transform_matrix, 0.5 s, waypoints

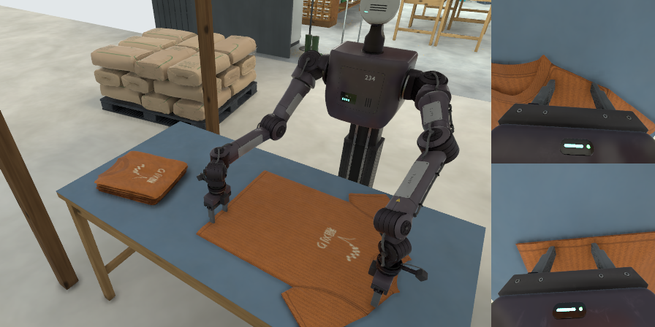R 617 -319 23, 0 -1 -100, -100 0 0, 70. L 617 313 23, 0 0 -100, 100 0 0, 70. Base. Camera 1375 351 962, -67 -48 -57, -57 82 -1
right matrix: -0.002 -1.000 0.005 0.617 -1.000 0.002 -0.006 -0.319 0.006 -0.005 -1.000 0.023; gripper: 0.070
left matrix: 0.000 1.000 -0.002 0.617 1.000 0.000 0.001 0.313 0.001 -0.002 -1.000 0.023; gripper: 0.070
base: 0.000 0.000 0.000

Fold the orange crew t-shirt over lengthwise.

right matrix: -0.002 -1.000 0.007 0.617 -1.000 0.002 -0.006 -0.319 0.006 -0.007 -1.000 0.011
left matrix: 0.001 1.000 -0.001 0.617 1.000 -0.001 0.001 0.313 0.001 -0.001 -1.000 0.010
